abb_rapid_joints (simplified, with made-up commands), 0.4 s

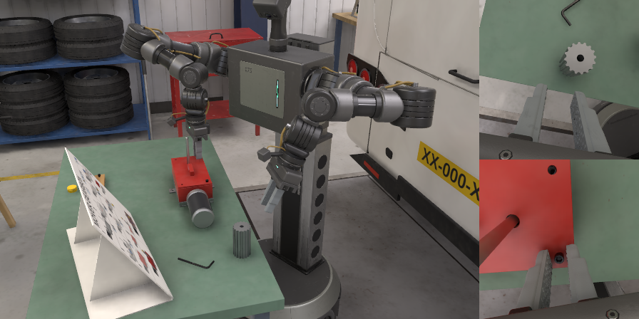R joints 112 11 -108 134 -66 6 53, 362 -96 927, 0 0 -100, -37 -93 0, 17. L joints 119 67 -110 116 -68 5 -70, 523 394 1006, 36 -21 -91, -50 -87 0, 27. Torso joints 690. Base. Camera 1262 1070 1633, -62 -65 -45, -72 69 -1
T_ROB_R: MoveAbsJ [111.6,10.7,-108.0,134.3,-65.8,5.8,53.2], v10, fine, tool0;
T_ROB_R: g_MoveTo 17.3;
T_ROB_L: MoveAbsJ [119.2,67.2,-109.9,115.8,-67.8,4.8,-69.8], v10, fine, tool0;
T_ROB_L: g_MoveTo 26.6;
Set_torso [690.3];
Set_base [0.0,0.0,0.0];

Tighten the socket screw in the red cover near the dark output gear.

T_ROB_R: MoveAbsJ [111.8,10.8,-107.9,134.1,-65.7,6.2,1.4], v10, fine, tool0;
T_ROB_R: g_MoveTo 16.7;
T_ROB_L: MoveAbsJ [119.3,67.1,-109.8,115.8,-67.9,4.9,-69.7], v10, fine, tool0;
Set_torso [689.3];
